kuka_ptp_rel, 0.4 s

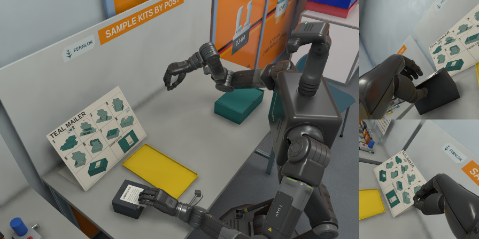R joints 52 32 -21 123 37 -97 29, 497 -184 343, 36 7 -93, 91 20 37, 0, tips 15 43 124, 21 53 126, 4 50 125, -12 50 122, -28 53 109. L joints 30 48 -67 92 -84 -43 138, 557 210 78, 86 -22 -47, -46 11 -88, 31, tips 15 -24 124, 21 -70 125, 4 -70 126, -13 -71 122, -27 -73 109. Torso joints 371. Base. Camera 337 902 1125, 8 -74 -66, -100 -10 -2

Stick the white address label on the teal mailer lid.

L: GRIP(19.4)
L: SET_thumb({thumb_x -0.1, thumb_y -6.2, thumb_z -0.1})
L: SET_index({index_x 0.0, index_y 4.1, index_z 0.0})
L: SET_middle({middle_x 0.0, middle_y 6.0, middle_z 0.0})
L: SET_ring({ring_x 0.0, ring_y 6.2, ring_z 0.0})
L: SET_little({little_x 0.1, little_y 3.9, little_z 0.0})
